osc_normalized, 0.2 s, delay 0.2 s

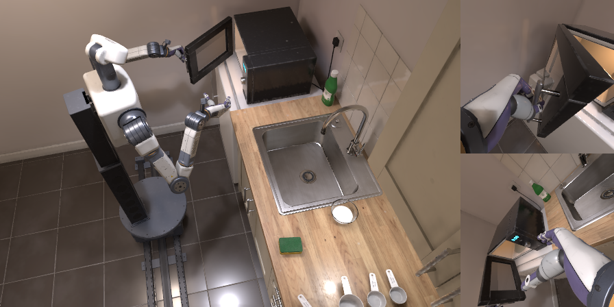R 485 -117 243, 39 91 -16, 85 -42 -31, 96, tips 15 -12 123, 21 106 124, 4 106 125, -13 107 122, -28 104 102. L 527 373 100, 53 -50 -68, -69 -73 0, 0, tips 13 -40 123, 21 -46 124, 4 -49 123, -13 -53 121, -28 -48 109. Base. Camera 11 -1254 1497, 24 53 -82, 89 -46 -3

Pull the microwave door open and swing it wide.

[0.000, 0.000, 0.000, 0.000, 0.000, 0.000, -1.00, 0.000, 0.000, 0.000, 0.000, 0.000, 0.000, 0.000, 0.000, 0.000, 0.000, 0.000, 0.000, 0.000, 0.000, 0.000, -0.016, 0.284, -0.002, 0.005, 0.016, -0.050, 1.00, 0.000, 0.000, 0.000, 0.000, 0.000, 0.000, 0.000, 0.000, 0.000, 0.000, 0.000, 0.000, 0.000, 0.000, 0.000, 0.000, 0.000, 0.000]
